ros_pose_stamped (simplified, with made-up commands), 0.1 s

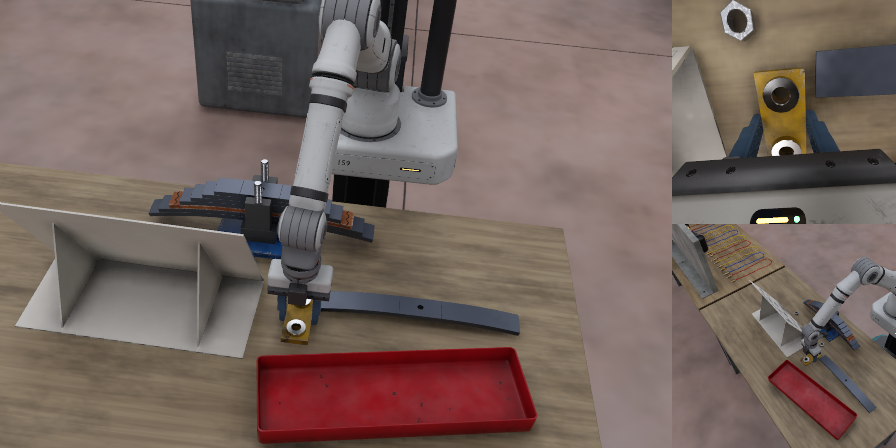R 639 -83 14, -1 -1 -100, 1 100 -1, 50. Base. Camera 1531 17 1059, -74 -4 -67, -10 99 6
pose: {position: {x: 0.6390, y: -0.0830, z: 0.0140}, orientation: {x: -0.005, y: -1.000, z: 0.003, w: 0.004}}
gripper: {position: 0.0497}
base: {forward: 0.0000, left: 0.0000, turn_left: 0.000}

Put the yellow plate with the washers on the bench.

pose: {position: {x: 0.6392, y: -0.0830, z: 0.0146}, orientation: {x: -0.005, y: -1.000, z: 0.003, w: 0.004}}
gripper: {position: 0.0627}
